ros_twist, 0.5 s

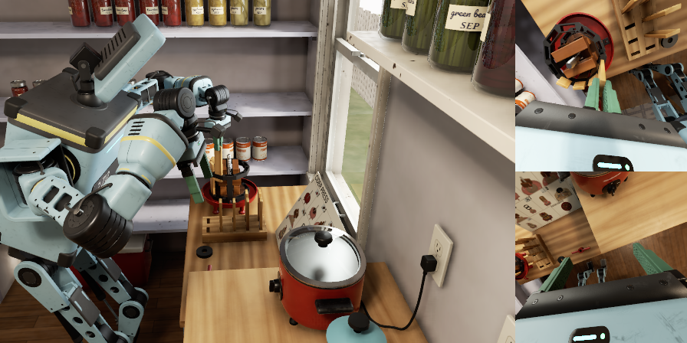R 443 -234 490, 26 0 -97, 0 -100 0, 110. L 371 423 295, -1 0 -100, -45 -90 0, 9. Base. Camera 638 -1146 1004, -6 89 -46, 100 8 1

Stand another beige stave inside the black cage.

right_twist: {linear: {x: 0.000, y: 0.000, z: 0.000}, angular: {x: 0.00, y: 0.00, z: 0.00}}
right_gripper: {position: 0.110}
left_twist: {linear: {x: -0.001, y: -0.002, z: -0.140}, angular: {x: 0.02, y: 0.01, z: 0.02}}
left_gripper: {position: 0.000}
cmd_vel: {linear: {x: 0.000, y: 0.000}, angular: {z: 0.000}}
